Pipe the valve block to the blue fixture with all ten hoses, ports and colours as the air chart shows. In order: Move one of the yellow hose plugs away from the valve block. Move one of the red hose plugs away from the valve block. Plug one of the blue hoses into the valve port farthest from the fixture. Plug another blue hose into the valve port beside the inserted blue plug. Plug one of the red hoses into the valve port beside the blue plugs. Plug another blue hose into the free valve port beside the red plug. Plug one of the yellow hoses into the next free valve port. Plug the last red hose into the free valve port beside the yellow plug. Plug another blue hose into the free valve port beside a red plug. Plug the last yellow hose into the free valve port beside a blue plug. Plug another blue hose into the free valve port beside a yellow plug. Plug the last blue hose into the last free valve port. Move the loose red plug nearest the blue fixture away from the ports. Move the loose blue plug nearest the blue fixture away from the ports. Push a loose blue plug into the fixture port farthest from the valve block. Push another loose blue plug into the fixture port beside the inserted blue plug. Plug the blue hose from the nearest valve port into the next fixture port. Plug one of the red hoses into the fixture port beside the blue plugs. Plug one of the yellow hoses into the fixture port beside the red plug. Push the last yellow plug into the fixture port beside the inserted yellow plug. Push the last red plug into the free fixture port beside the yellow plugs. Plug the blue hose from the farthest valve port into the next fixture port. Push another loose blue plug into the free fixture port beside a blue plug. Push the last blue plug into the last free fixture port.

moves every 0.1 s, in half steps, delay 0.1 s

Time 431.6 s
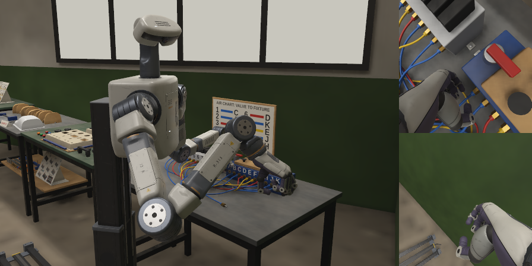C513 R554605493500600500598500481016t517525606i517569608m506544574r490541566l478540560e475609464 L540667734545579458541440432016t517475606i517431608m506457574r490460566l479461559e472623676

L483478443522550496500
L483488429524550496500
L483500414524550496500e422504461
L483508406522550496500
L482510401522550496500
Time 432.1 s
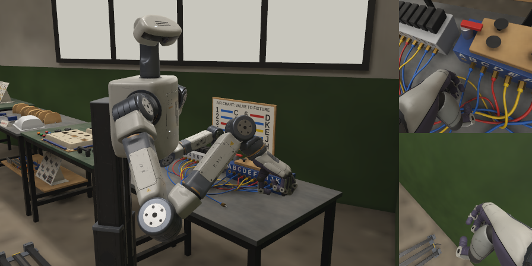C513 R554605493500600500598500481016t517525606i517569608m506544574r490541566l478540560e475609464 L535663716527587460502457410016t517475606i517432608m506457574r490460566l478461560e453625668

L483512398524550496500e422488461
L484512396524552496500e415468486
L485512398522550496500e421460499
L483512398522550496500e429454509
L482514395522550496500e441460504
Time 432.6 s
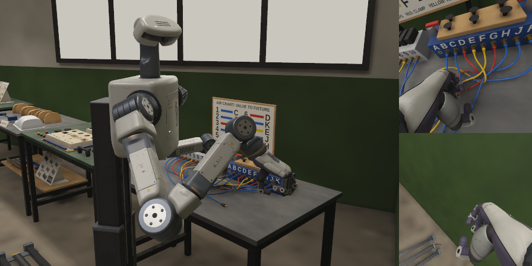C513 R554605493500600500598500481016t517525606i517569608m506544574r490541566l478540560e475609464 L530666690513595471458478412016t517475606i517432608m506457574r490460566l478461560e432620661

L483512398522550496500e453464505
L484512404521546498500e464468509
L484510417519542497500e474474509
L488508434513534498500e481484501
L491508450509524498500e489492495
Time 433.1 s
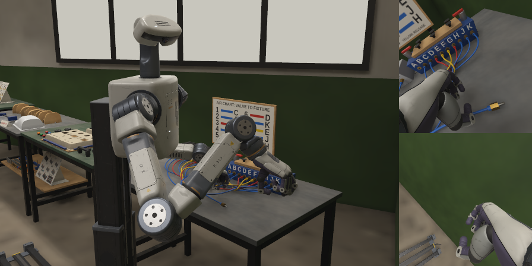C513 R554605493500600500598500481016t517525606i517569608m506544574r490541566l478540560e475609464 L525669664506599487424497435016t517475606i517432608m506457574r490460566l478461560e420611662

L496504472504512499500
hold
L500500500500502500500
hold
L501506498
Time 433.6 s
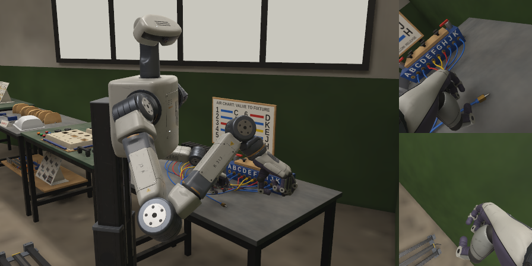C513 R554605493500600500598500481016t517525606i517569608m506544574r490541566l478540560e475609464 L524670657506599491417500445016t517475606i517432608m506457574r490460566l478461560e419610662

L510528488500498500500e513516491
L516550480500496500500e526524497
L516556480e526524495
L512552487e518520487
L504544493e512514487
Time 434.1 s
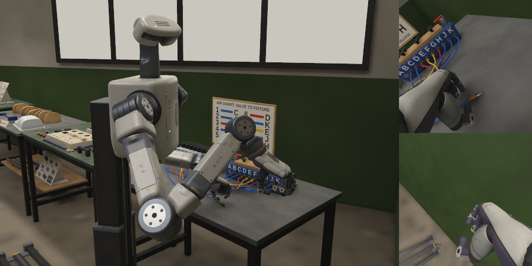C513 R554605493500600500598500481016t517525606i517569608m506544574r490541566l478540560e475609464 L526679654506599492417500444016t517475606i517432608m506457574r490460566l478461560e423614661

L501534498t501495500i501505500e510506503
L500518500e507502510
Le503500505
Li500504501
Lt500498501i500504501
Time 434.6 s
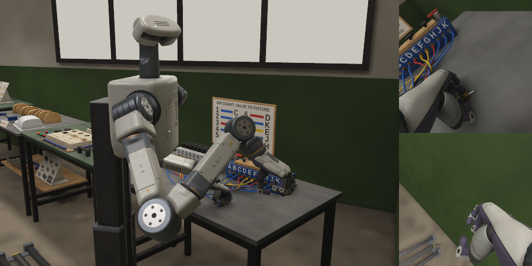C513 R554605493500600500598500481016t517525606i517569608m506544574r490541566l478540560e475609464 L527686653506599491417500444010t518471606i518436607m506457574r490460566l478461560e425615661

Li500504501
Lt500497500i501505500
Lt500496500i501505500
Lt500499500i500501500
Lt501490496i501509495m500500499r500500499l500499499
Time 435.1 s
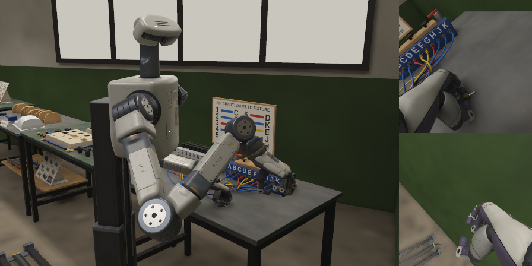C513 R554605493500600500598500481016t517525606i517569608m506544574r490541566l478540560e475609464 L527685653506599491417500444006t518469606i519440608m506457574r490460566l478461560e425615661

Lt502480489i503518488m500500497r500500497l501500497
Lt504474483i506524482
Lt503476485i505521485m500500497r500500497l501499497
Lt504474485i505522485m500500497r500500497l501499497
Li505522486m500500497
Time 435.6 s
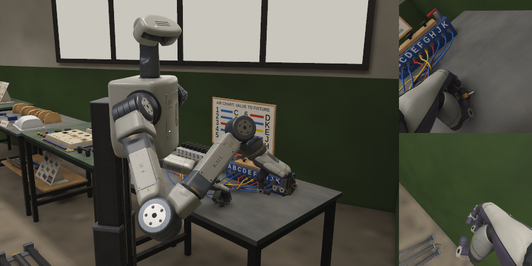C513 R554605493500600500598500481016t517525606i517569608m506544574r490541566l478540560e475609464 L527686653506599491417500444001t518466604i519443605m506457571r490460563l479461557e425615660

Lm500500497r500500497l500500498
Li505523484m500500497r500499497l500500498
L499502502
L499490502500498500500t503475483m500500497r500499497l500499498
L499474502500496500500
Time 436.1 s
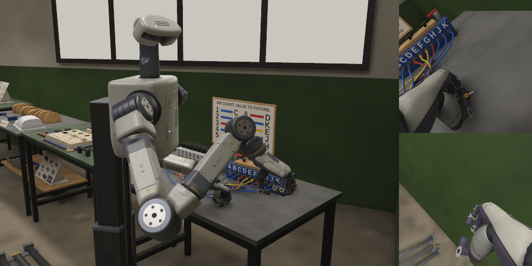C513 R554605493500600500598500481016t517525606i517569608m506544574r490541566l478540560e475609464 L527686653506599491417500444001t518465605i519443606m506457566r490459559l479460553e425615661

L500456500496486501500e494498498
L498446501491474502500t505475482m500499498r500499499l500499499e499498502
L499444510487462502500e503502503
L501448527485454502500e509504505
L502466559483448501500e512508503
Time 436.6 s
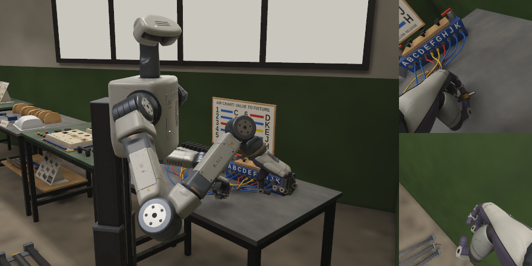C513 R554605493500600500598500481016t517525606i517569608m506544574r490541566l478540560e475609464 L527675654507599487429496430001t517465606i519443606m506456563r490458556l478459551e424615660

L501488585481448503500e515506513
L501500600481446503500e520506516
L501502606482446503500e526512511
L501504606482446503500e532518505
L500504604482446503500e538520507
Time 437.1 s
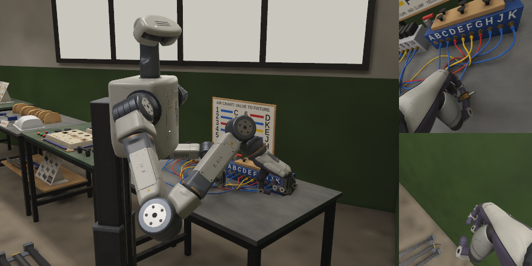C513 R554605493500600500598500481016t517525606i517569608m506544574r490541566l478540560e475609464 L527670675515596475470480407001t518465606i519443606m506456563r490458556l478459551e429617663

L500502604482444503500e545520511
L500502604482444503500e550520514
L502502604482446503500e555516518
L502502604482446503500e562514524
L500502602482446503500t504475481i505522485m500499500r500499499e565510529
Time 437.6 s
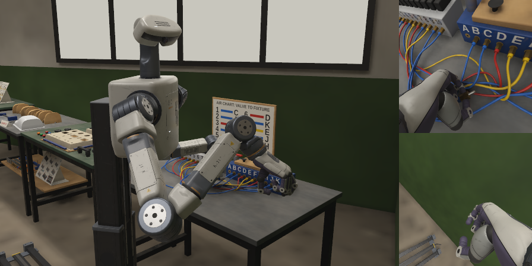C513 R554605493500600500598500481016t517525606i517569608m506544574r490541566l478540560e475609464 L528671703527591469519463409001t518465606i519443606m506456563r490458556l478459551e441622666

L498504601482446503500e565504533
L501504600483448501500e568498538
L505506591485452502500e568492538
L519518574491468502500
L530528556498486501500
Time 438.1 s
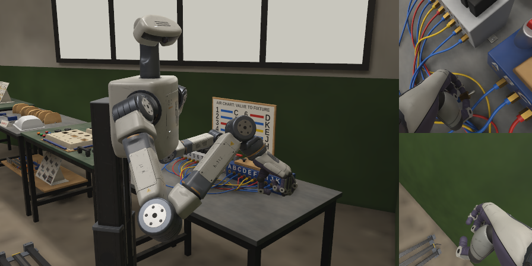C513 R554605493500600500598500481016t517525606i517569608m506544574r490541566l478540560e475609464 L529672729541586470558450436001t518465606i519443606m506455563r490457556l478459551e459622675

L534526541502496501500
L533514530504500499500
L520504516
L507500506
L499500502502500499500
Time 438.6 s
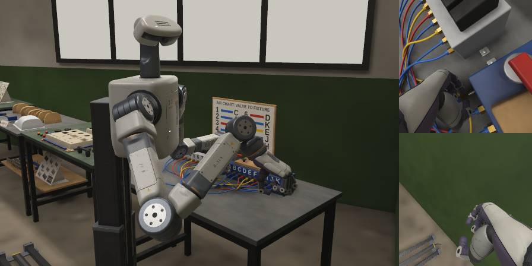C513 R554605493500600500598500481016t517525606i517569608m506544574r490541566l478540560e475609464 L536677740542586472562450440001t518465606i519443606m506455563r490457556l478459551e470620681

L500500500
hold
hold
hold
L505500504498500501500
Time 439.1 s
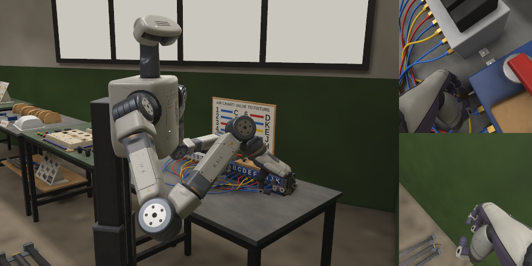C513 R554605493500600500598500481016t517525606i517569608m506544574r490541566l478540560e475609464 L536677740543586473562450439001t518465606i519443606m506455563r490457556l478459551e470620681

L509500507497498503500
L510498507
L509500507
L510500507499498502500
L512498508498496501500
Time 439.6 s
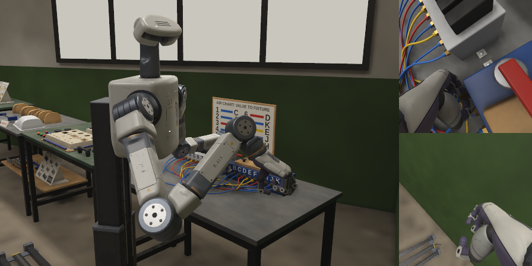C513 R554605493500600500598500481016t517525606i517569608m506544574r490541566l478540560e475609464 L538677742542586472563450441001t518465606i519443606m506455563r490457556l478459551e473619682

L509498507t505475480i505522486
hold
hold
hold
L508500509483498487500
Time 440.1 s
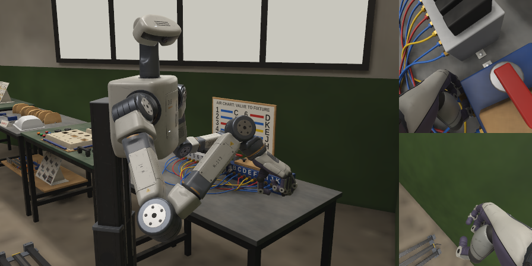C513 R554605492500600500598500481016t517525606i517569608m506544574r490541566l478540560e475609464 L539677742542586472565450442001t517465606i519442607m506455563r490457556l478459551e475618683

L513498512466496472500
L515496515458494463500
L511498513463494471500
L513496512502494509500
L516496511537494544500
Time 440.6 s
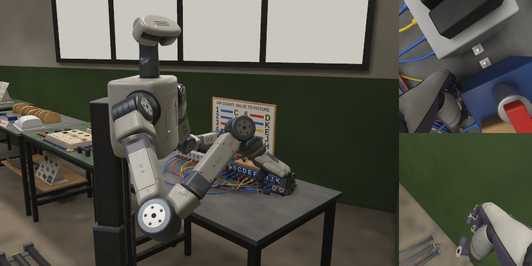C513 R553605492500600500598500481016t517525606i517569608m506544574r490541566l478540560e475609464 L541676743559566453554425462001t516464605i518442607m506455563r490457556l478459551e480615687

L516496511509496513500
L513498512465498469500t507477482i506525482
L508498515489500488500t506479485i506526480
L508498515535504529500
L509500511520504510500t506479487i506526478
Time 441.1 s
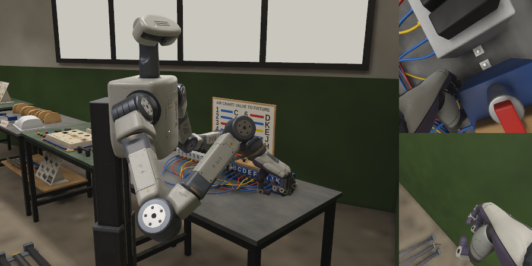C513 R553605492500600500598500481016t517525606i517569608m506544574r490541566l478540560e475609464 L541676744553574459562433459000t515462603i518441609m506455563r490457556l478459551e482614687

L509502511474504466500
L507502510466504459500
hold
hold
hold
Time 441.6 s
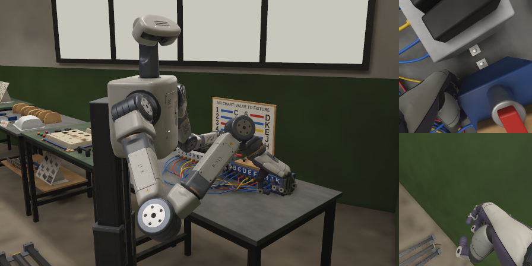C513 R553605492500600500598500481016t517525606i517569608m506544574r490541566l478540560e475609464 L542676744561563452551422464000t514462602i518441609m506455563r490457556l478459551e482613688

L503502505501504496500
L498502501504506495500
L492502498505506495500
L491502495503504497500
L491502495501502498500
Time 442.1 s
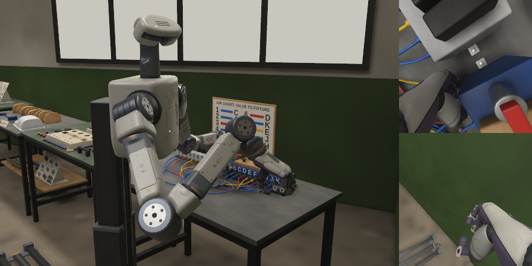C513 R554605493500600500598500481016t517525606i517569608m506544574r490541566l478540560e475609464 L542676743561562452548422460000t516462603i519441609m506455563r490457556l478459551e480615687

hold
L493502496
hold
hold
L499502502501500504500
L504502507506498510500
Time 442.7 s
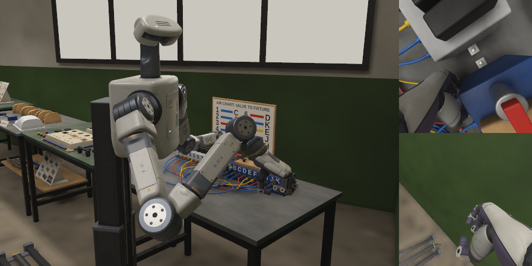C513 R554605493500600500598500481016t517525606i517569608m506544574r490541566l478540560e475609464 L542676743562562451547422460000t517463603i519441609m506455563r490457556l478459551e479615686

L506500508512496516500
L506500508517496519500
L503502505517500513500
L498502501512504503500t504484491i504521485
L496502501506506500500t501494498i501508496
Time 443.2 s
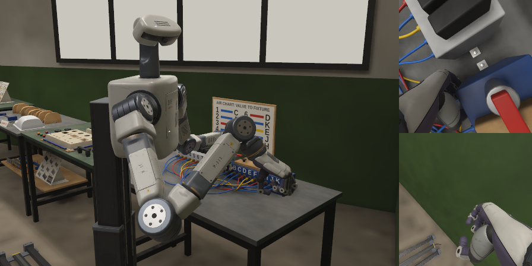C513 R554605492500600500598500481016t517525606i517569608m506544574r490541566l478540560e475609464 L542676744554574459557433453000t515462602i519441609m506455563r490457556l478459551e479616686

Lt500501500i500499500
Lt499503502i500497500
Lt499505501i500496499
Lt500512502i499490498m500501505r500502504l500501504
Lt501513503i499492498m500502507l500501503
